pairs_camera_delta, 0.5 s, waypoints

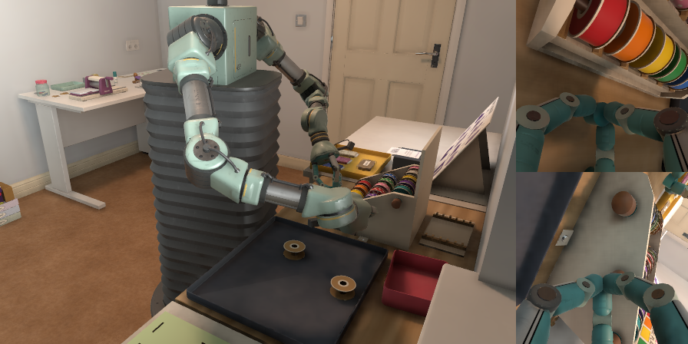R 261 113 1036, 45 18 87, 26 -96 6, 0, tips 0 -7 147, 7 4 146, -7 4 146. L 240 45 1296, 21 92 -33, 29 -38 -88, 13, tips 0 11 144, 16 -6 146, -15 -5 146. Base. Camera 594, 1 -92 -39

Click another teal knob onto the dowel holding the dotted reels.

R: position x=+1 y=+0 z=+1 rotation rx=+0.0 ry=+0.1 rz=+0.0 thumb thumb_x=+0 thumb_y=+3 thumb_z=-1 index index_x=-4 index_y=-2 index_z=-3 middle middle_x=+4 middle_y=-3 middle_z=-2 | L: position x=+71 y=-63 z=+12 rotation rx=-3.3 ry=-38.6 rz=+20.9 grip=-13 thumb thumb_x=+0 thumb_y=-3 thumb_z=-1 index index_x=-14 index_y=+4 index_z=-6 middle middle_x=+14 middle_y=+3 middle_z=-7
